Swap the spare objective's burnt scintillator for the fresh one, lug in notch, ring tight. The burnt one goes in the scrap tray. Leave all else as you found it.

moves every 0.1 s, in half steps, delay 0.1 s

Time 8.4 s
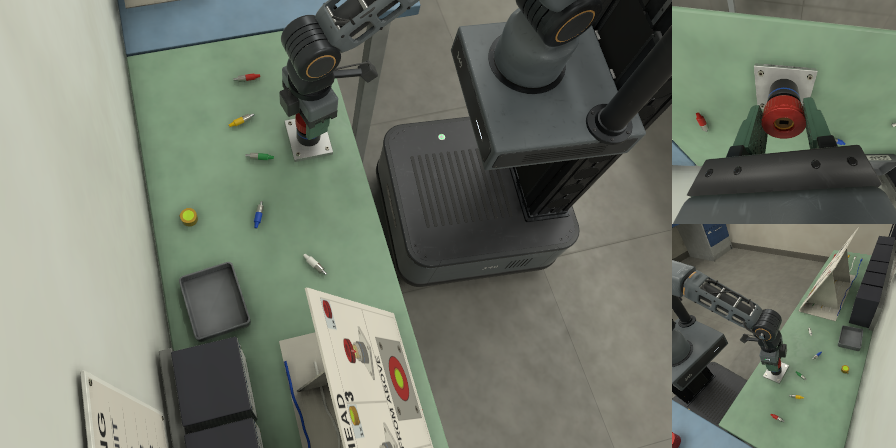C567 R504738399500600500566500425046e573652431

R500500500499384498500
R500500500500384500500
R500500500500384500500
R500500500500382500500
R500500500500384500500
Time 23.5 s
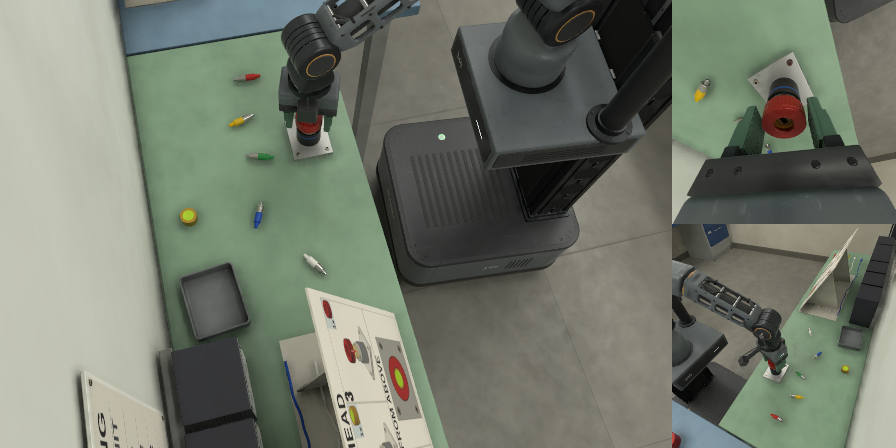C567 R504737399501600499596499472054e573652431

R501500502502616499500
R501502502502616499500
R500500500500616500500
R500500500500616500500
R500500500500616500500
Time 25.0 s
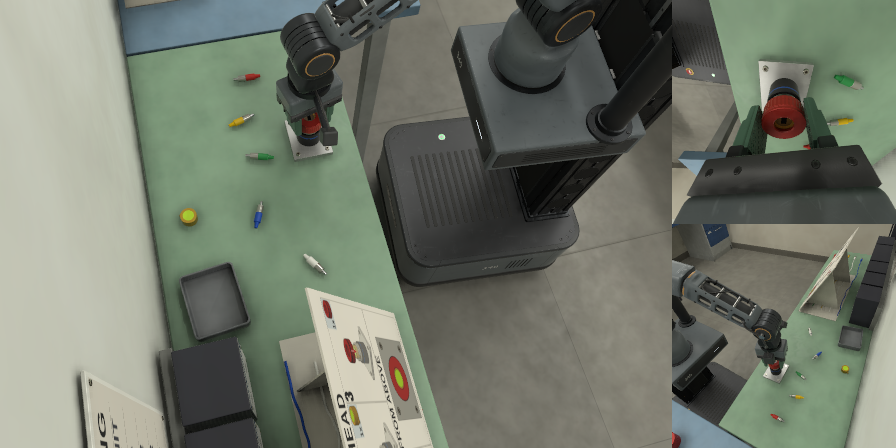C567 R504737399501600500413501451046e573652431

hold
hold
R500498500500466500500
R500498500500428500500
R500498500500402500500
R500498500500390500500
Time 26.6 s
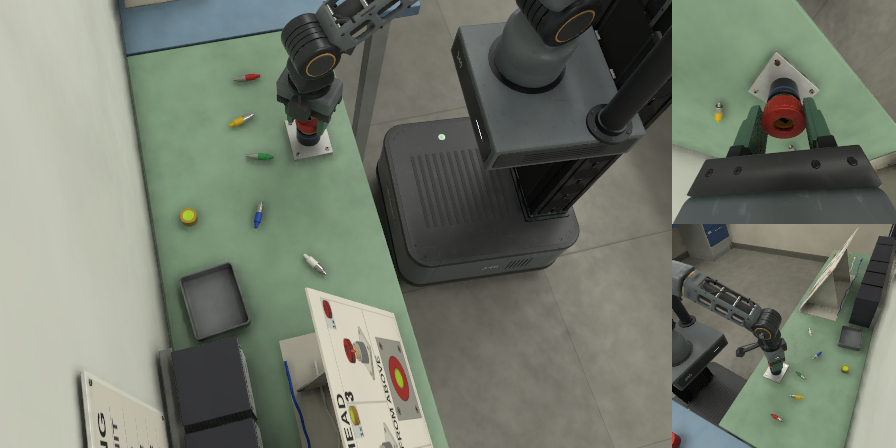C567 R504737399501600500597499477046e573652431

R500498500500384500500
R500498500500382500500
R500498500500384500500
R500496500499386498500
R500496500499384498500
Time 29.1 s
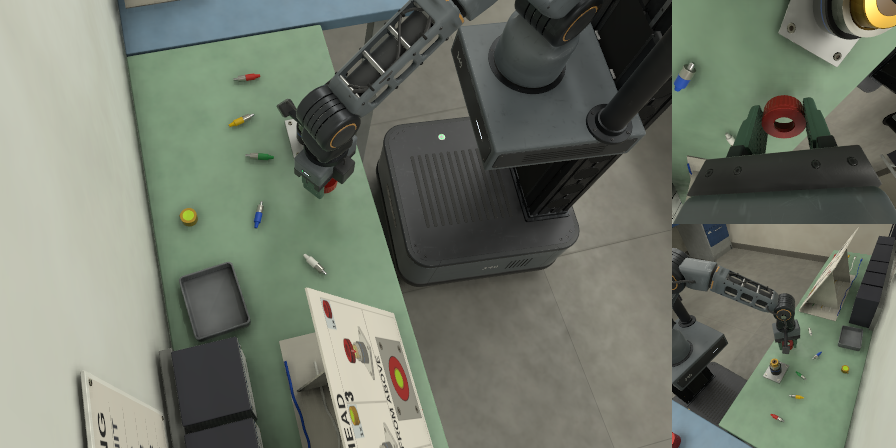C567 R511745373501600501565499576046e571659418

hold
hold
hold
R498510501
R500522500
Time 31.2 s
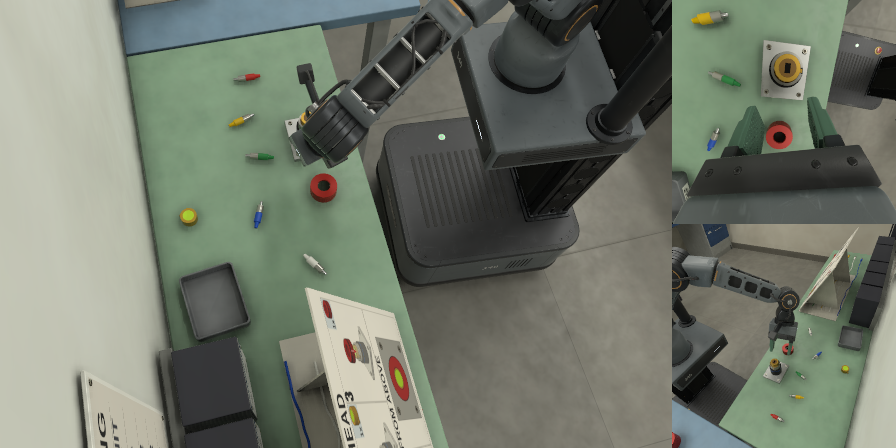C567 R506731391487585551590488543055e572659416

R483462567554530539500
R487480548540522531500
R494496528528514521500
R497502514515506511500
hold
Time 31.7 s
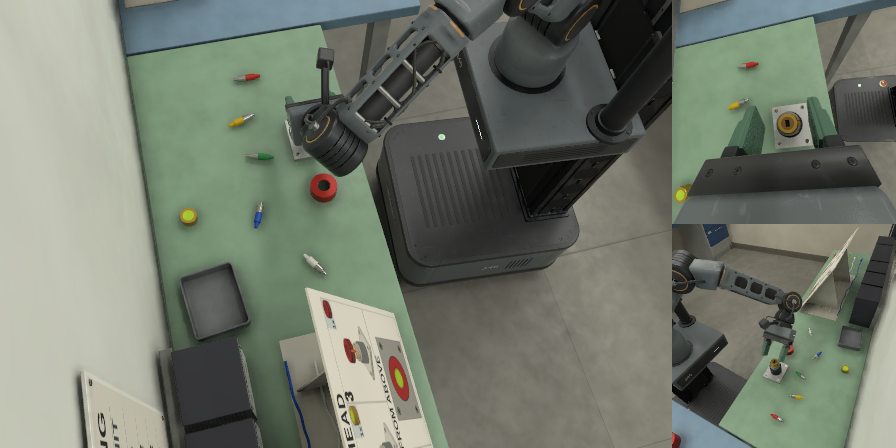C567 R503727402481561577597500524055e571662413

hold
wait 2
R500506500500500500488
R501514502
R499522503
R499522503
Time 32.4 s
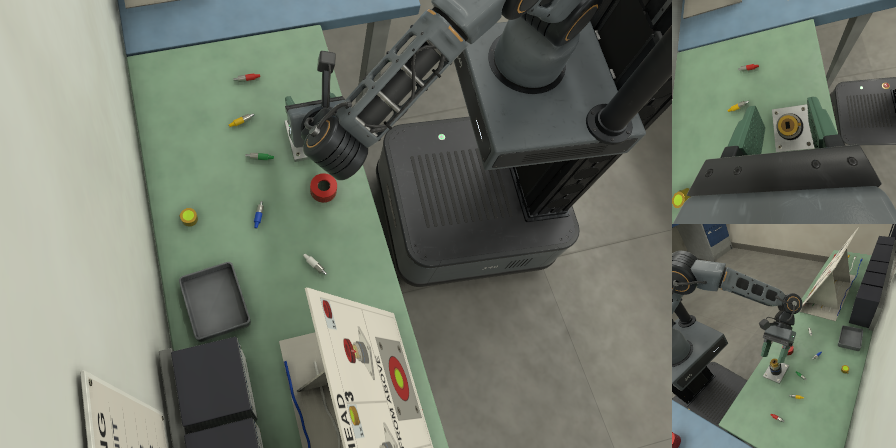C567 R503729402481560577597500524055e570663413

R499520503
R501514502
hold
hold
R500500500500500500475
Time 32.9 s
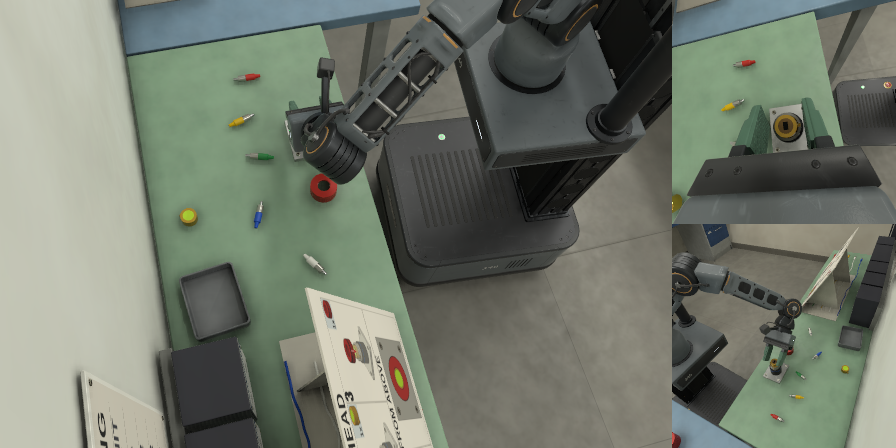C567 R503732402481560577597500524043e569663412

hold
hold
hold
R500500500
hold
hold
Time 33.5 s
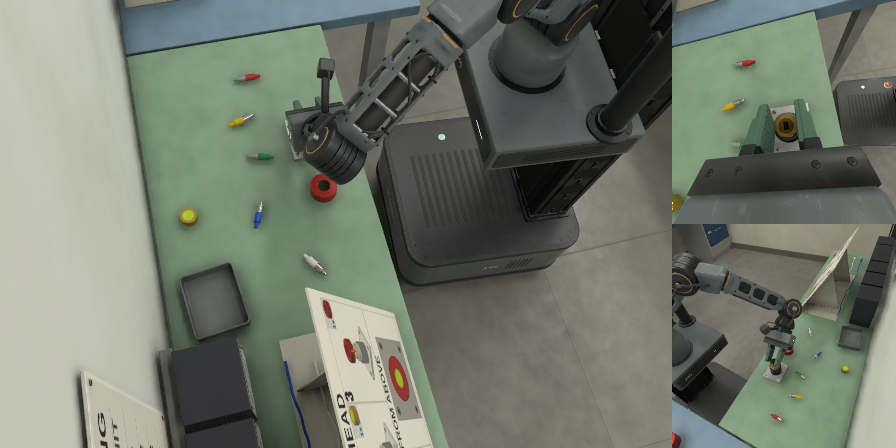C567 R503732402481560577597500524027e569663412

hold
R499490498
R497480493499498498500
R483478468494486496500
R470486439488472492500
R458496415487462490500
R451504403487456490500
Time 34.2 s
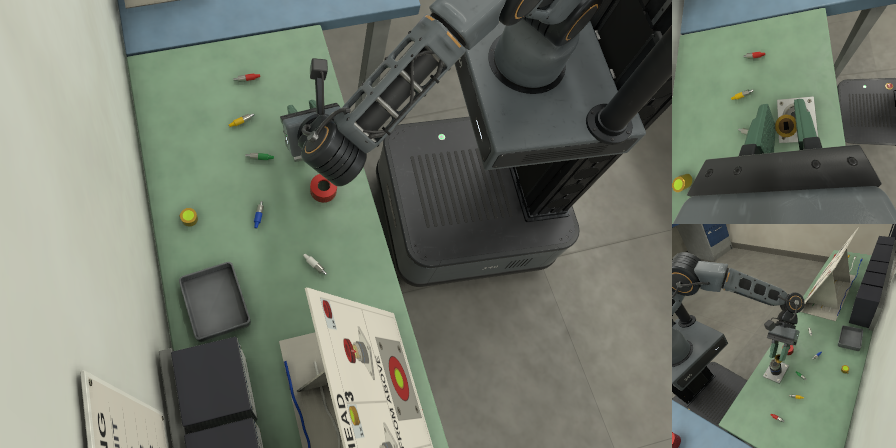C567 R499729394474565571593497537027e569665410

R448512396485444489500
R447514392483432489500
R448510394484424493500
R448510396486420497500
R451510397489418500500
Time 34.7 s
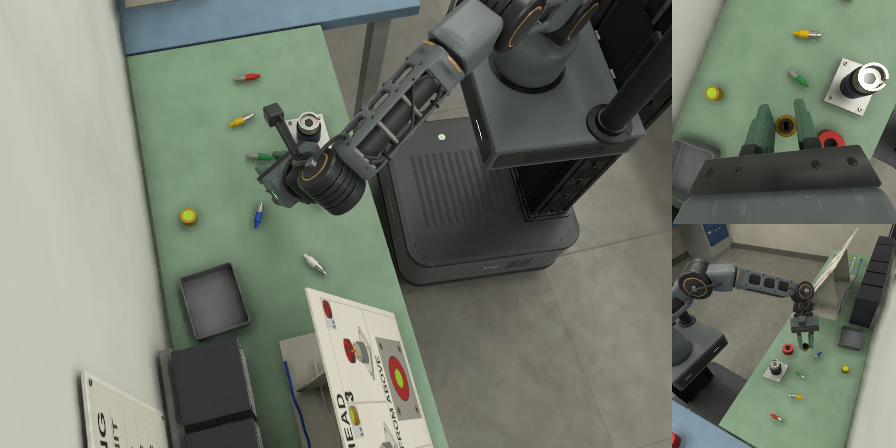C567 R486731367449576540559497581027e568671404

R452508399491418506500
R453506396494420513500
R452508394496422517500
R451506392497430519500
R450508395497440520500
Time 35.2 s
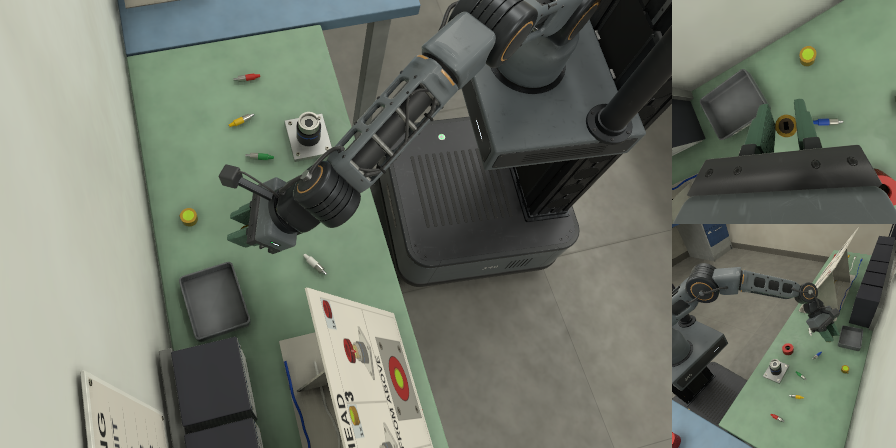C567 R473734340431572493493503600027e565680401

R456510404499452520500
R462514414498460518500
R474516439497470514500
R484516465498480512500
R492508486498490507500
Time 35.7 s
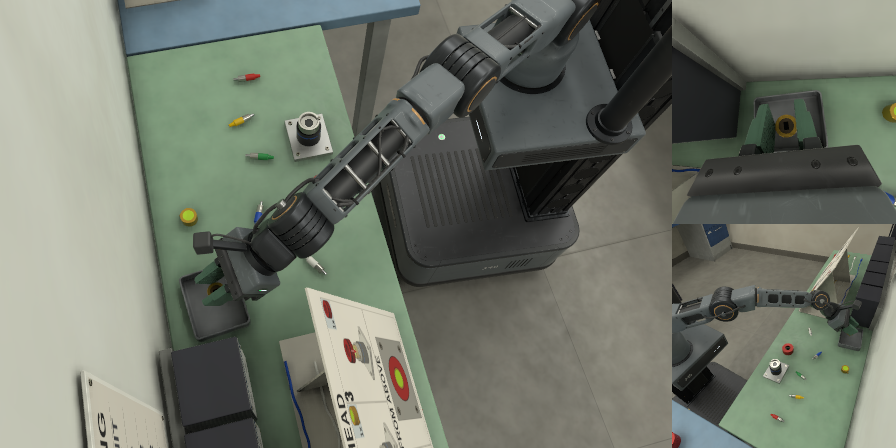C567 R464737319429562466458501591027e559702395

R496504495
hold
hold
hold
R502506506
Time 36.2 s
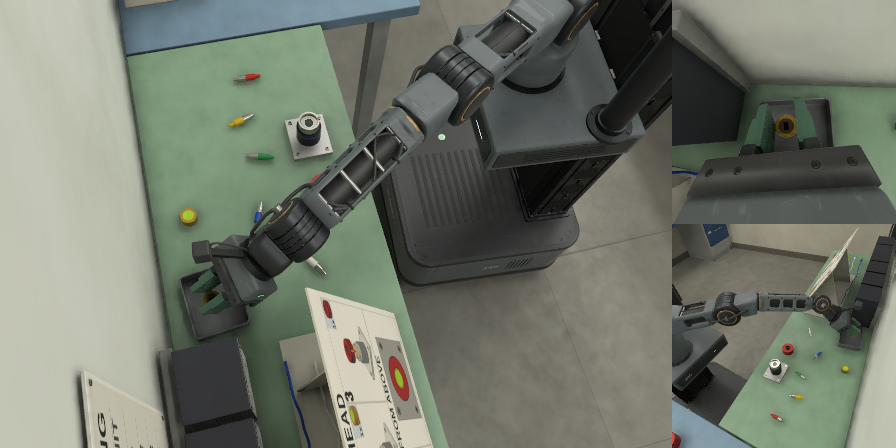C567 R463738317428560464455500589027e559703395

R506514510
R506526510
R504536505
R500534500
R500522500500500500514
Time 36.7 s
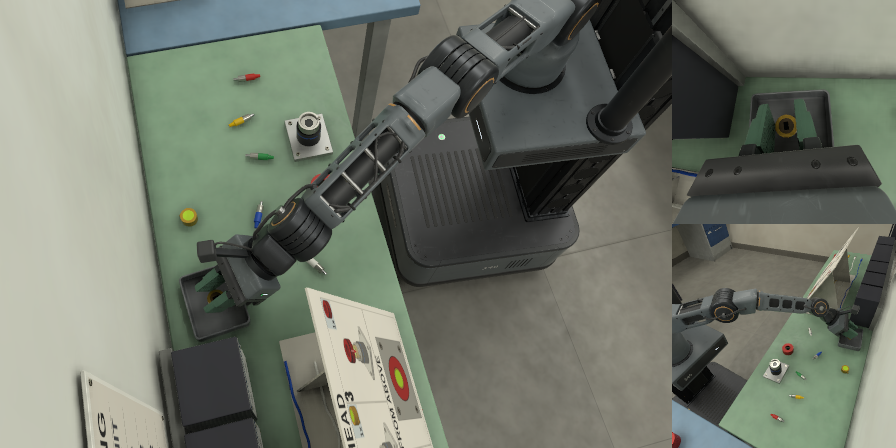C567 R464744319428560464455500590027e559700396

R500508500500500500513
hold
R500506500
hold
hold
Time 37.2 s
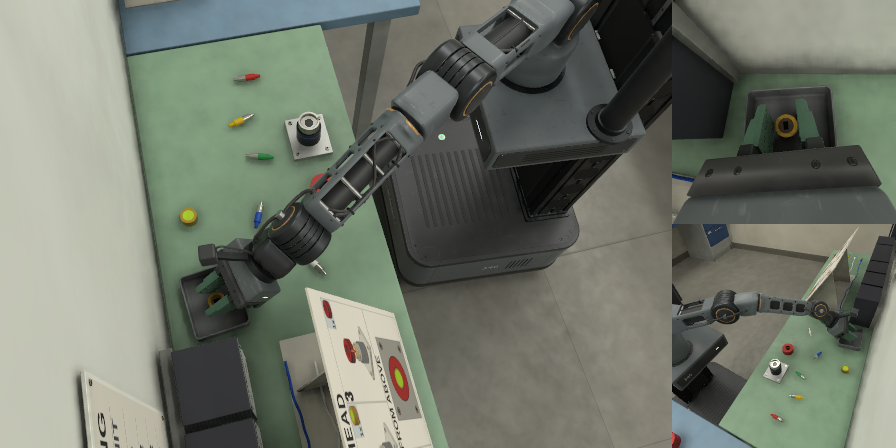C567 R464746319429560464455500590039e559701396

hold
hold
R499488503
R495476510501498504510
R488464529502488516500
R480462549501480525500
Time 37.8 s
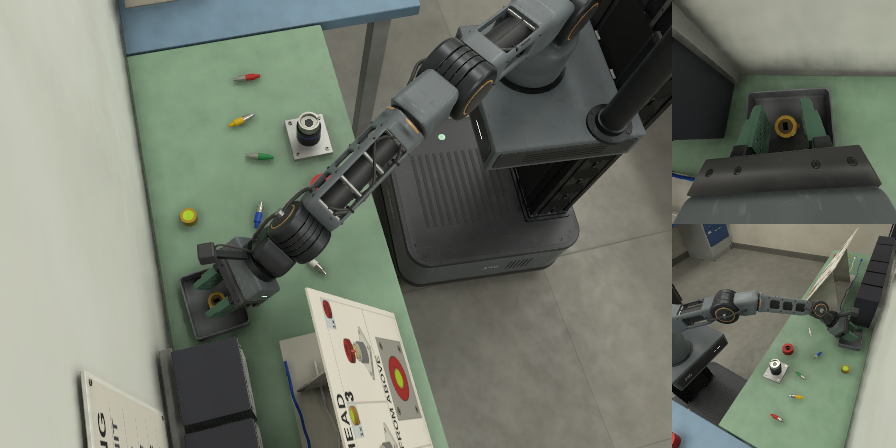C567 R464743320428559464454499589040e559695398

R476468570488472520500
R475480583478466509500
R474490587473458502500
R476492582475452503500
R481498578489448500500
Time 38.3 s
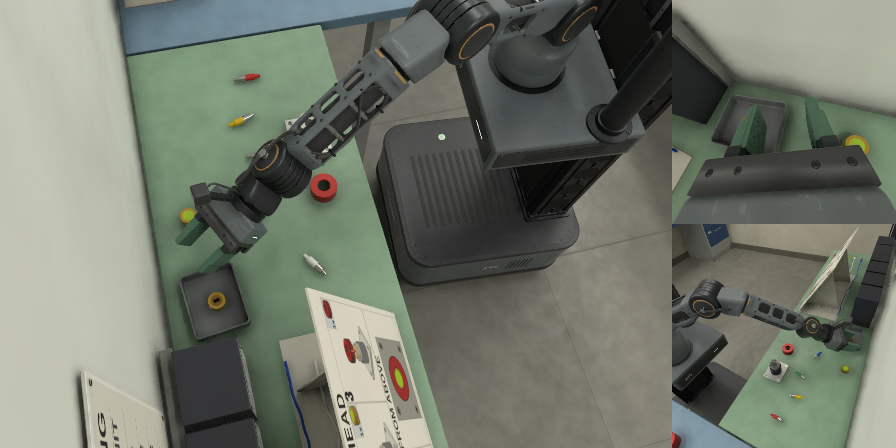C567 R457736339436542436430504572050e553681414

R482504576507448497500
R485510570523450493500
R488518563531456492500
R492522546530468495500
R496520527522480496500
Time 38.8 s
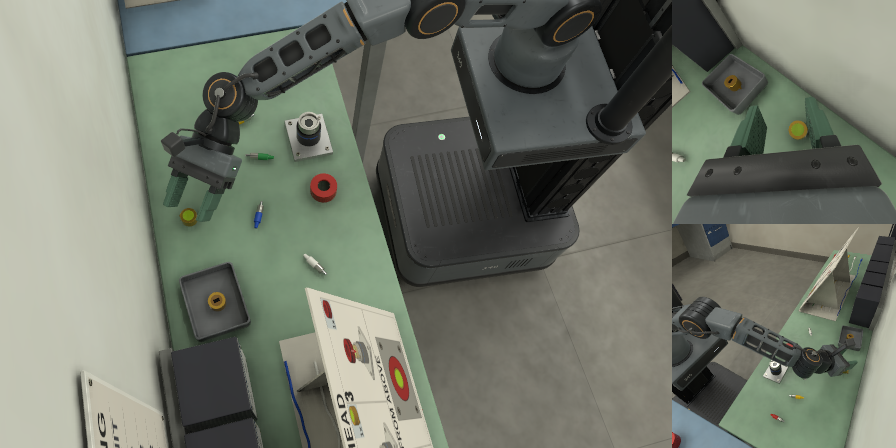C567 R454738357470554421407501537050e544689425

R498512512512490497500
hold
hold
hold
hold
R496504491500500500492
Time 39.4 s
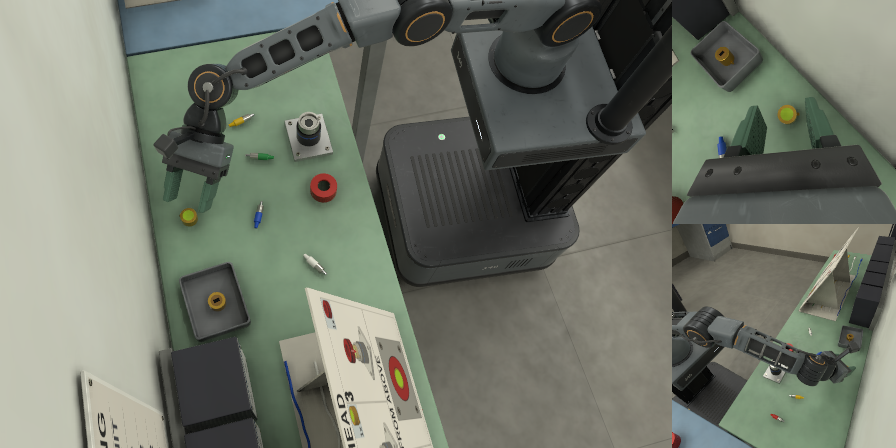C567 R453741359476560424405500531050e543693425

R495508483
R495520481
R494526485500498500500
R496524491
R499518496
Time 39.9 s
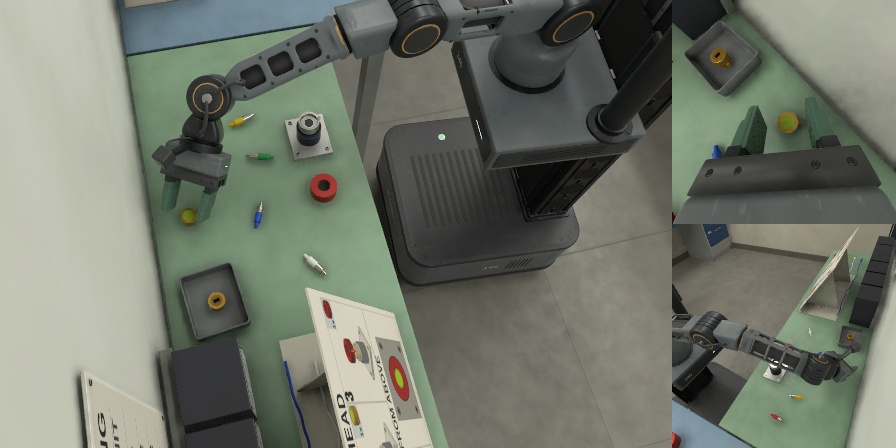C567 R452745355476560424405500530050e541701423

hold
hold
hold
R500500500500500500475
hold
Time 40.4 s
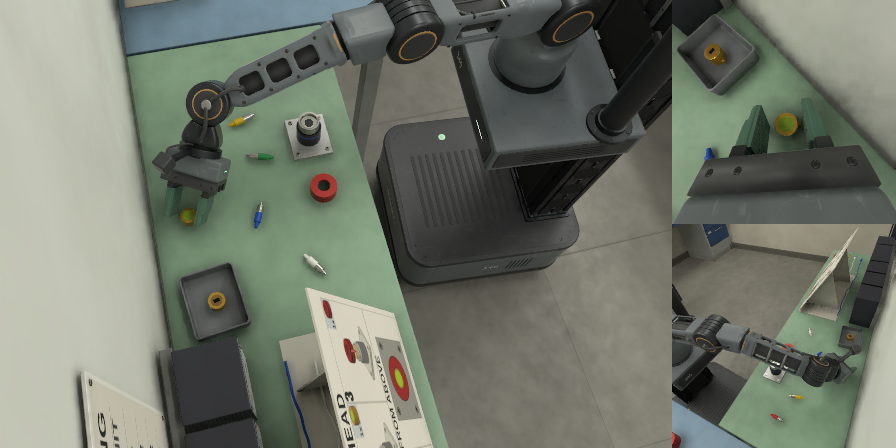C567 R452746355476560424405500530038e541701423

hold
hold
hold
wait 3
R503490501500502500500
R506478504499506496500
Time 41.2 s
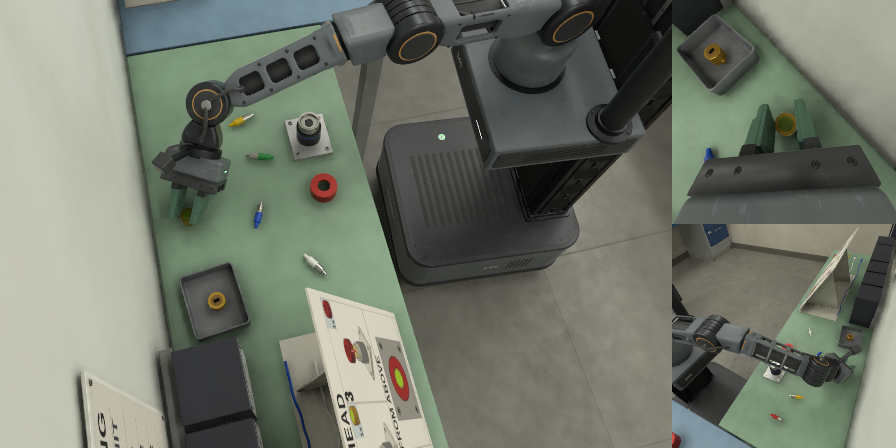C567 R452746355476560424405500530027e542701423

R513468512493524488500
R521468522488542479500
R534468532486556475500
R543472539489564477500
R549478543492570480500
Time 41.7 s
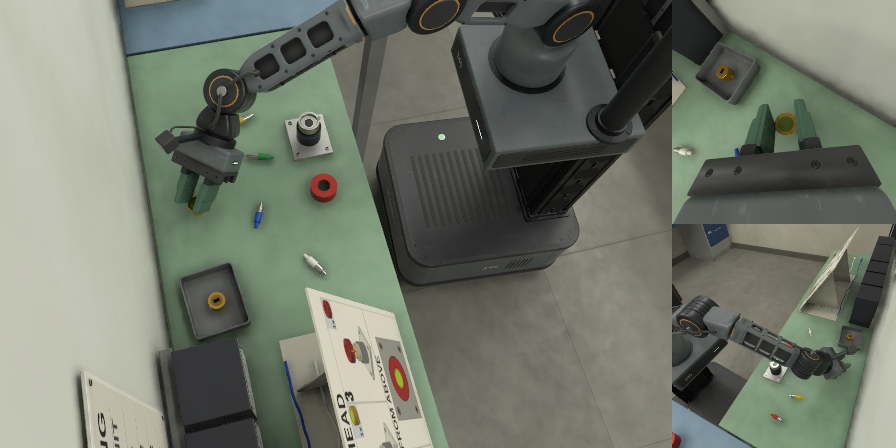C567 R457739360461558429420517558027e551675425

R551482549496572484500
R550484551511568500500
R551486553529560514500
R549486549533560517500
R545486549524564516500
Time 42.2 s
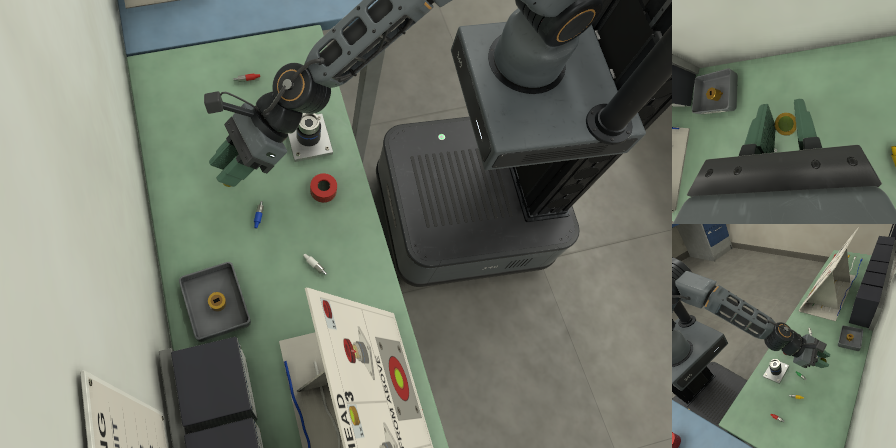C567 R470734374428562468467511594027e569657424

R542488546511570511500
R540488542500574504500
R541488538493576503500
R541490538493576503500
R545490538496574501500
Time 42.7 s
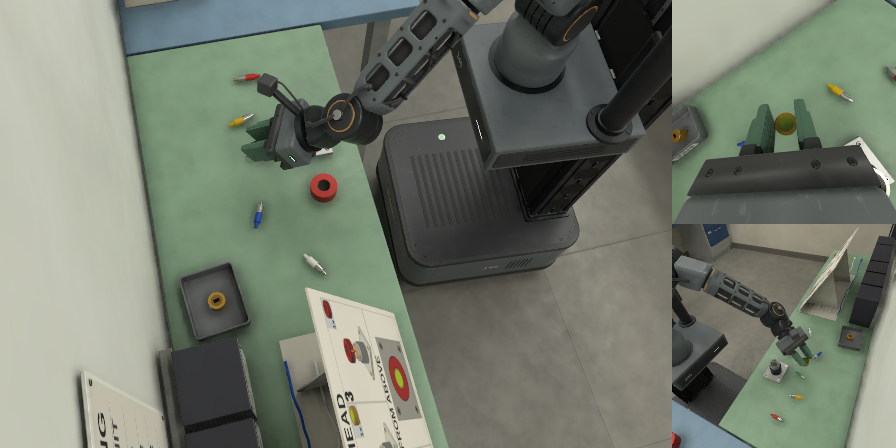C567 R482731385421558520529507595027e575655419

R551488542497574499500
R556488545499572498500
R559490546500572496500
R555496543502572493500
R551502536503570490500
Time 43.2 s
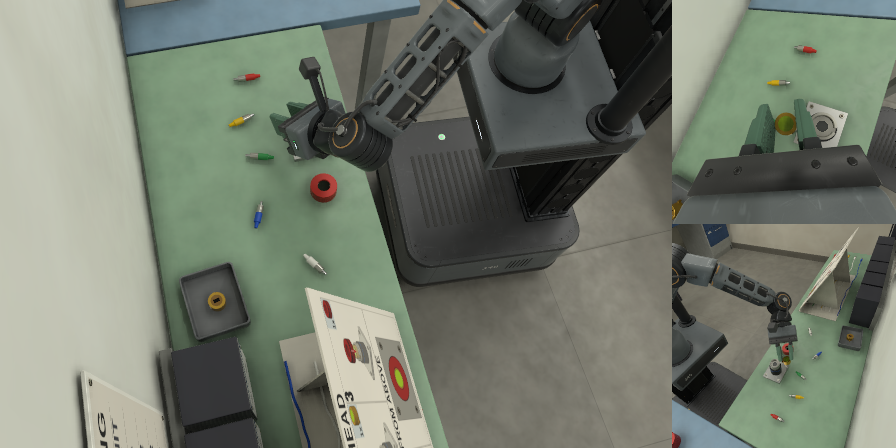C567 R496728397450559563581507558027e575658415

R538508526503558490500
R521512515503540492500
R509510507502520495500
hold
hold
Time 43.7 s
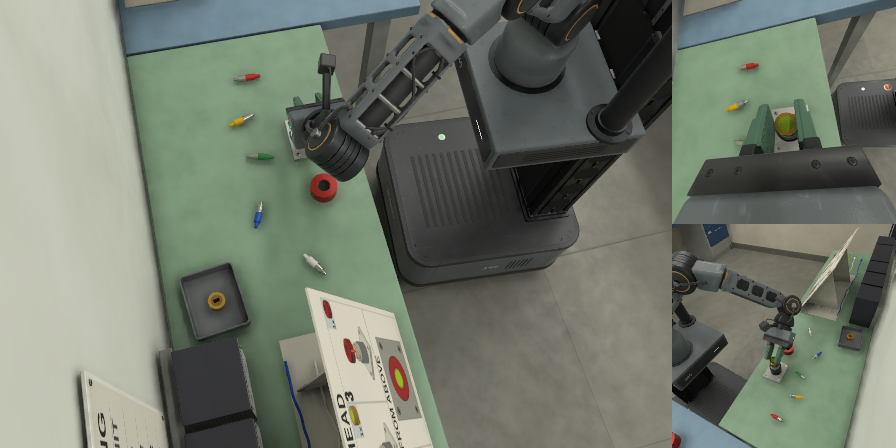C567 R503730402481560578597500525027e570663413

hold
hold
hold
R497502499498500501500
R497506497
R497510497498500501500
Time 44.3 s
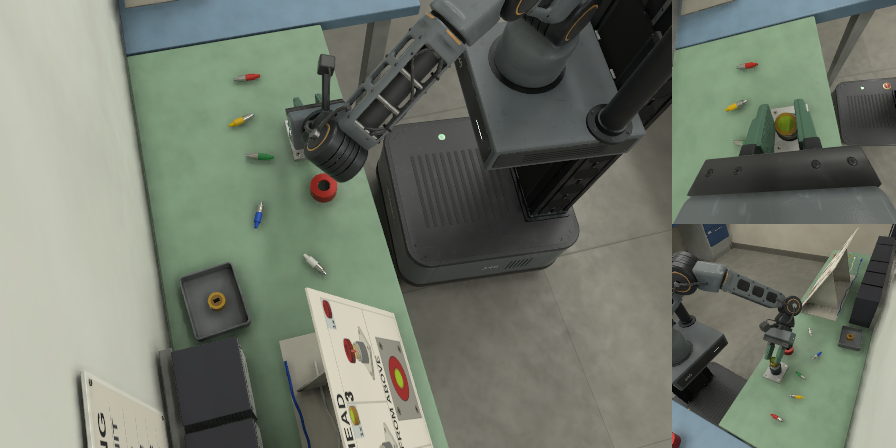C567 R503730402480560577597500525027e570663413

R499510498
R500510500
R501510502
R500510500
R498508501
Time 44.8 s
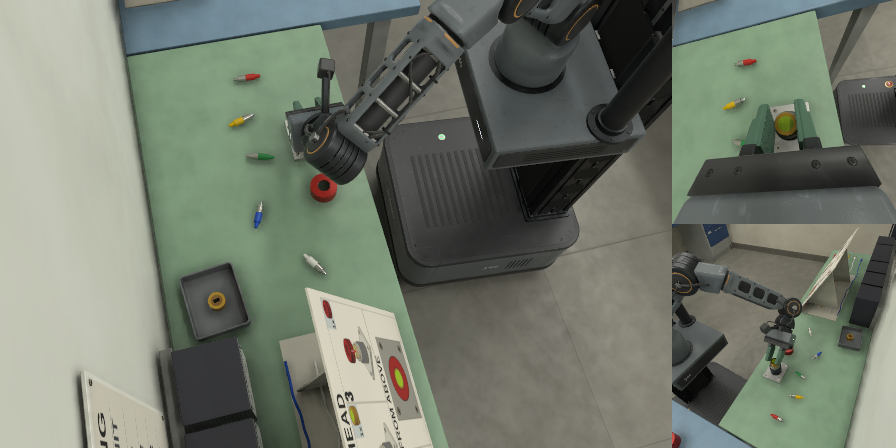C567 R503733402480561577597500525027e569664412

hold
hold
hold
R500502500
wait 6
R502502499
R502502499499500498500
hold
hold
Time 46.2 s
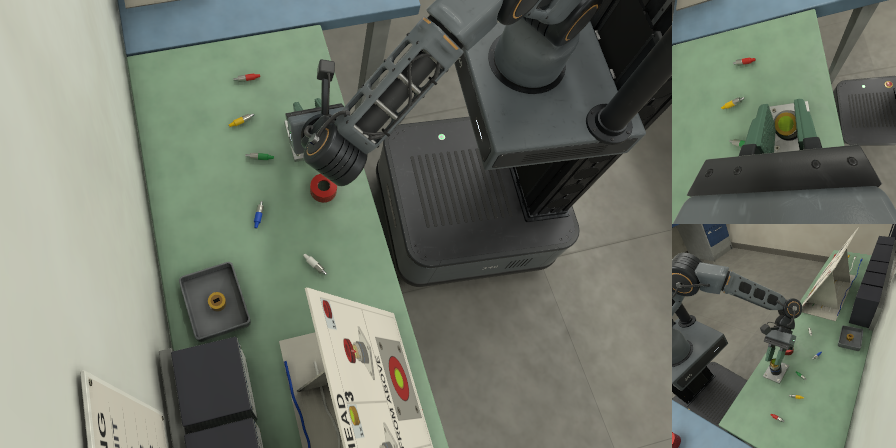C567 R503733402480561577597500525027e569664412

hold
hold
hold
R501502502
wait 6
R501502502500502500515
hold
hold
hold
hold
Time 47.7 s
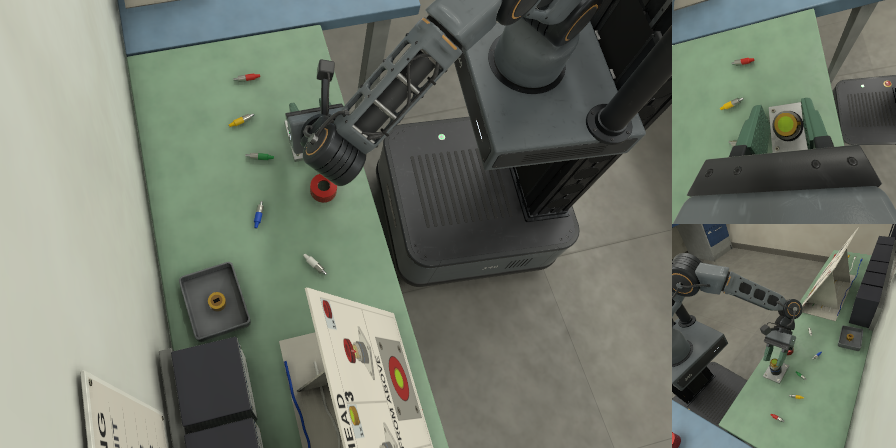C567 R503733402481561577597500524042e569664412

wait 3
R502494493495498498522
R504490483484496493500
R510498460464494486500
R516512438446492478500
R521524417431488473500
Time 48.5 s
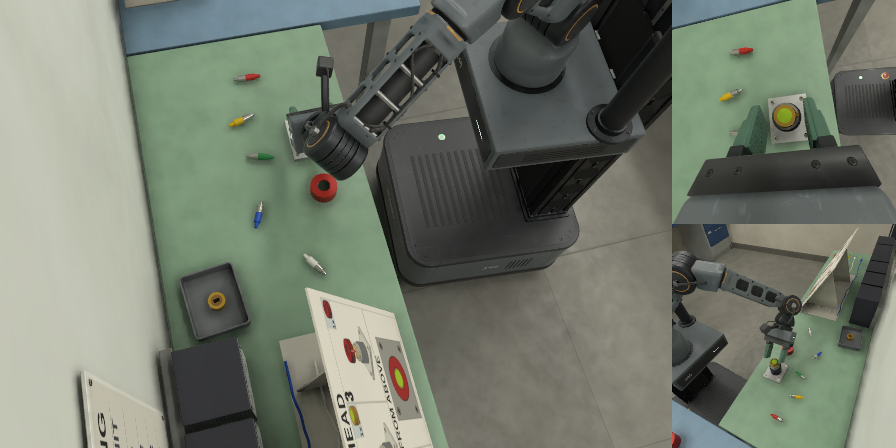C567 R505733396484574565596497527055e571661414

R525534406424486472500
R523538410426484475500
R518536426434486479500
R513530452451490485500
R508524476469494493500
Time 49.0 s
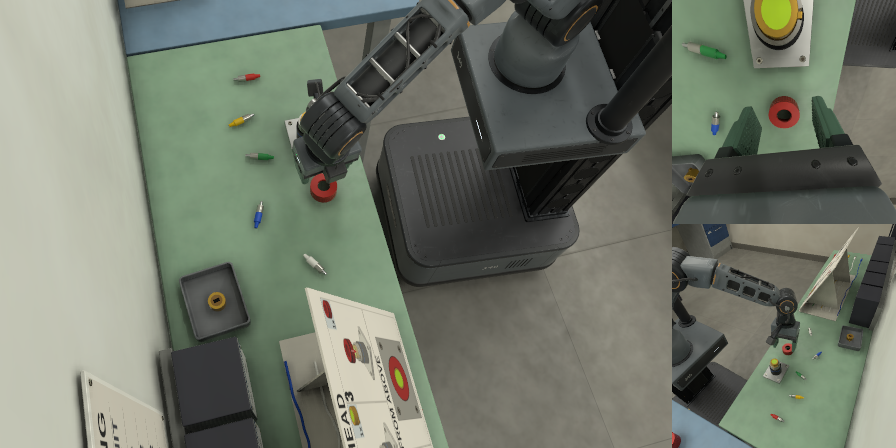C567 R510741375499600509591497541064e572658418

R502514488486498497500
hold
hold
hold
hold
R500510500500500500496
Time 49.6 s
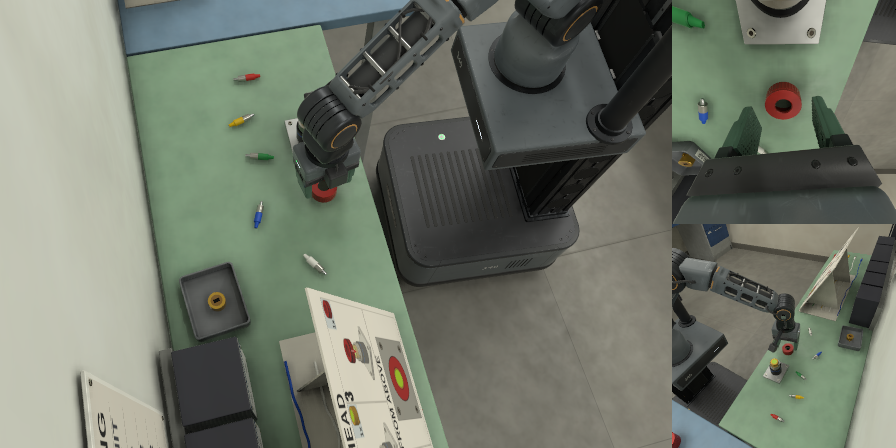C567 R511743373501600500591499542064e571658419

R499520498
R499530498
R499532498500500500506
R500528500
R500518500
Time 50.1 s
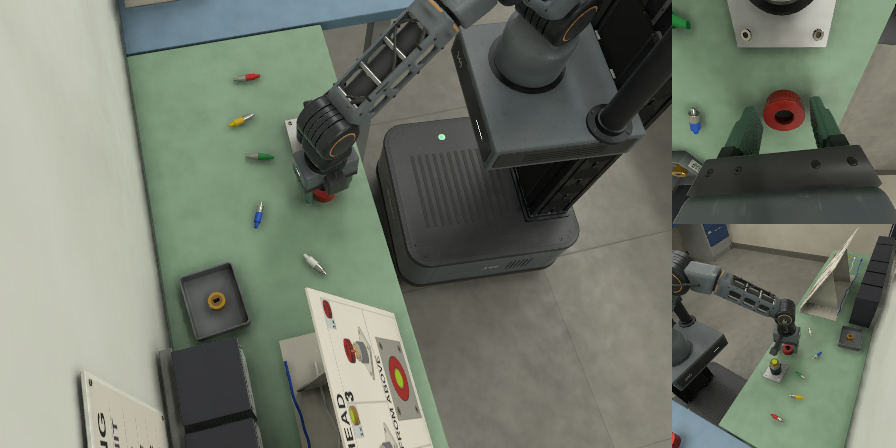C567 R511750373501600501591499542060e569660417

R500508500
hold
hold
R500500500500500500475
hold
hold
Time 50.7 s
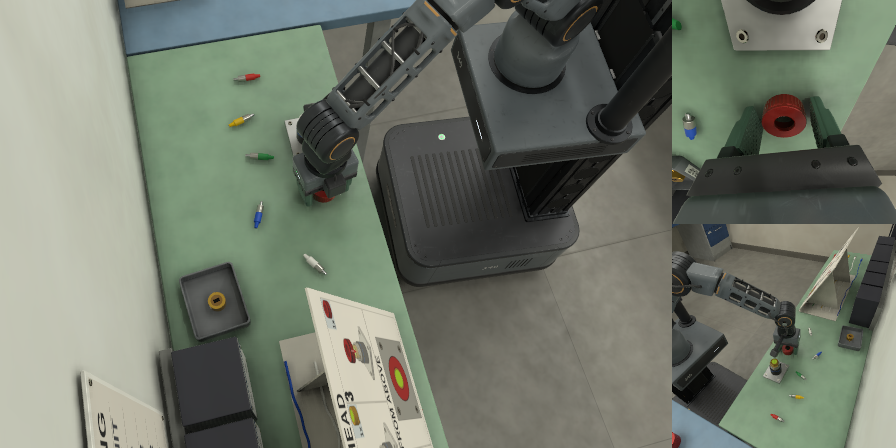C567 R511751373501600500591499542057e569661417

hold
hold
hold
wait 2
R500490500
R499474503500498500500
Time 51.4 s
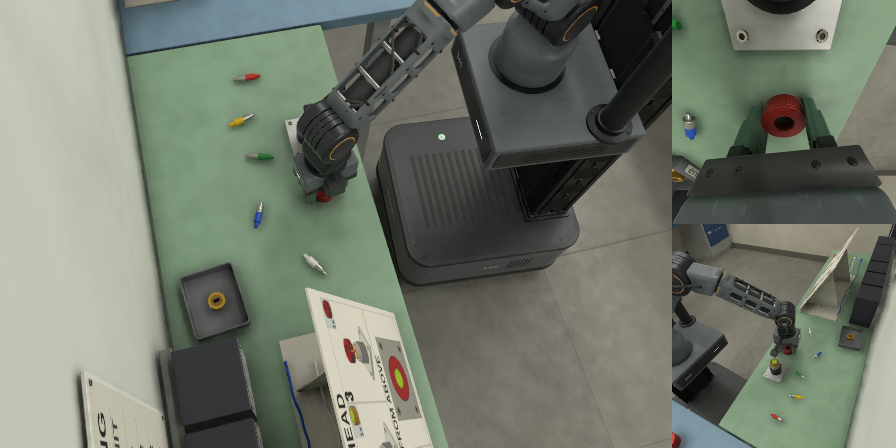C567 R511751373501600501591499542046e569661417

R497448508498486501500
R496430517498472501500
R492426533500448500500
R487434550500428500500
R483452567500422500500
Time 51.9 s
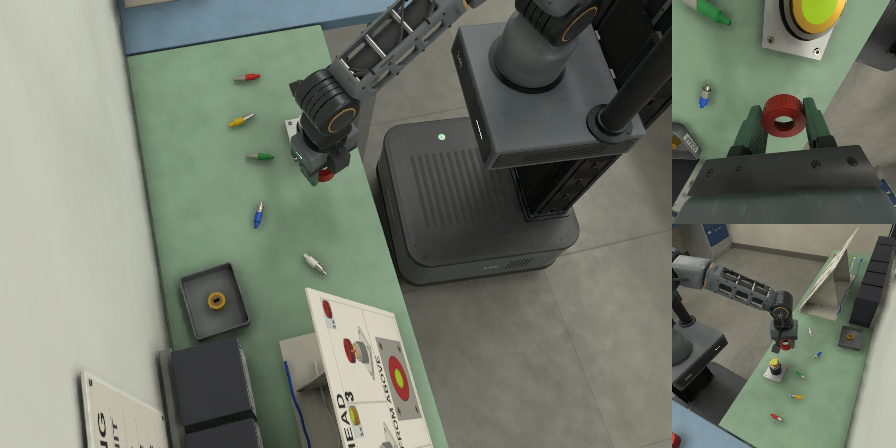C567 R509735379501600500570500571045e574654423

R482468580500426500500
R481484583502434499500
R482492576500446500500
R486504553500462500500
R492508529500476500500
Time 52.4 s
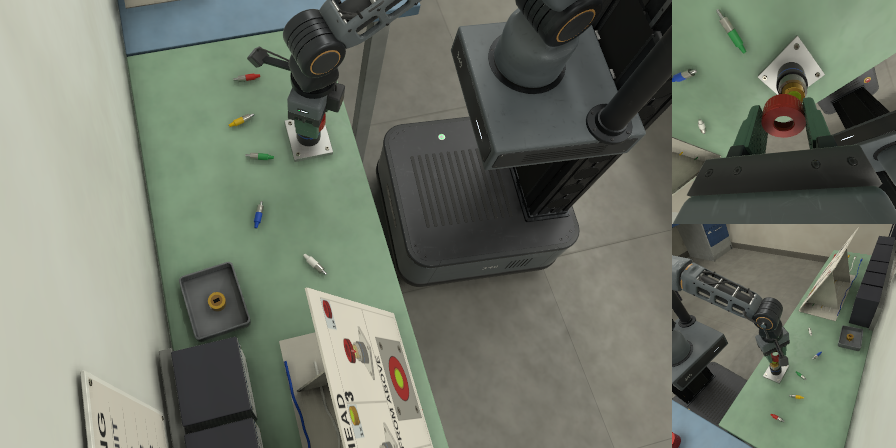C567 R505731397501600499525501597045e575651432

R496510512502488499500
R500504504
hold
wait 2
R500508500
R500516500
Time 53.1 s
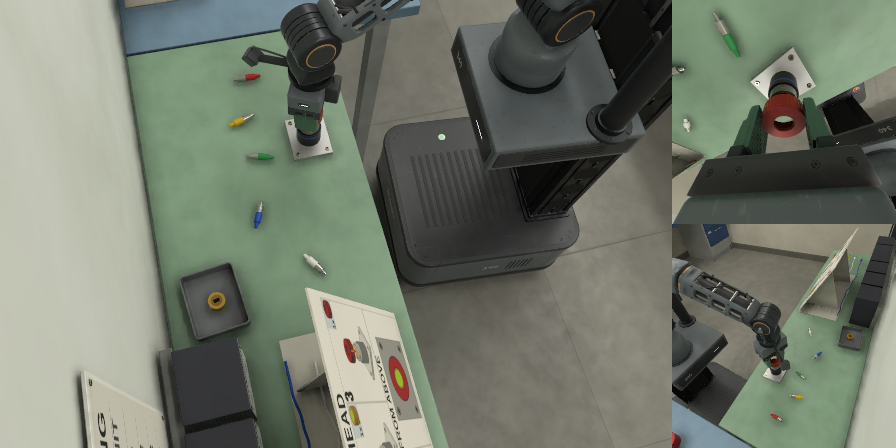C567 R504732399501600500519500598046e574651432

R500520500
R499518498
R500514500
R500512500
hold
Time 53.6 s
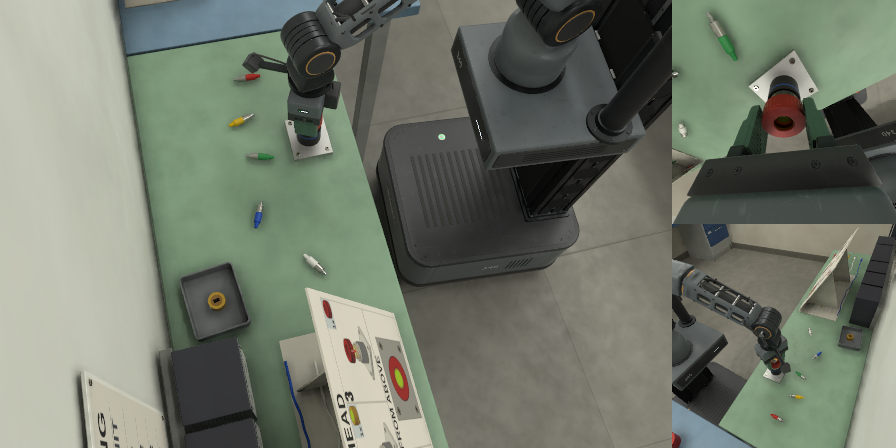C567 R504736399501600500519500598046e573652431

hold
R500504500500524500500
R500504500500552500500
R500504500500582500500
R500502500500604500500
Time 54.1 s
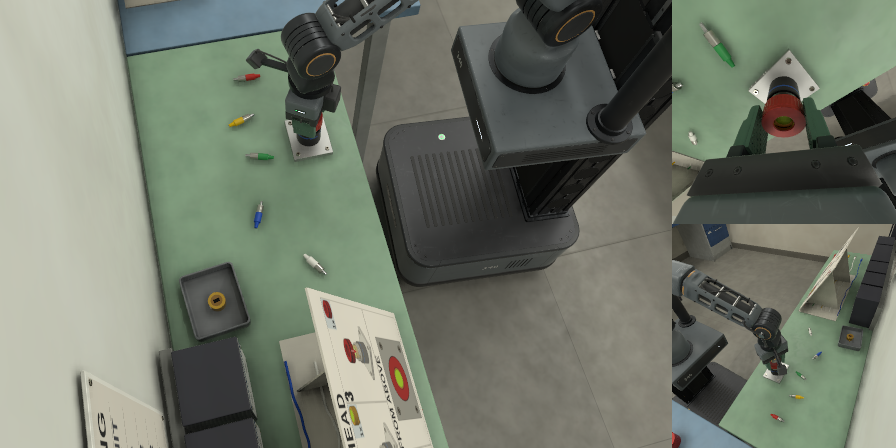C567 R504737399501600500542500591045e573652431

R500502500500614500500
R500502500500616500500
R500502500502616499500
R500502500502616499500
R500502500500616500500
